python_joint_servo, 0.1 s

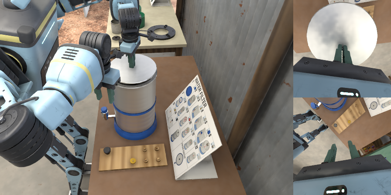R joints 120 58 -91 129 -73 95 6, 339 -237 428, -1 0 -100, 91 -42 -1, 37. L joints 118 13 -97 94 104 -86 -121, 429 1 397, 0 0 -100, -34 -94 -1, 5. Torso joints 497. Base. Camera 461 -796 962, 3 72 -69, 100 -5 -1
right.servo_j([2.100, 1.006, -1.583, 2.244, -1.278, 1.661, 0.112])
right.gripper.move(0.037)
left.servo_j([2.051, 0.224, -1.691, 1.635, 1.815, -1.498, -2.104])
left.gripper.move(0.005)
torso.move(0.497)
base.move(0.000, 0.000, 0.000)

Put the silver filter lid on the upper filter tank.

right.servo_j([2.098, 1.008, -1.584, 2.243, -1.279, 1.660, 0.110])
left.servo_j([2.032, 0.224, -1.699, 1.641, 1.795, -1.483, -2.098])
left.gripper.move(0.000)
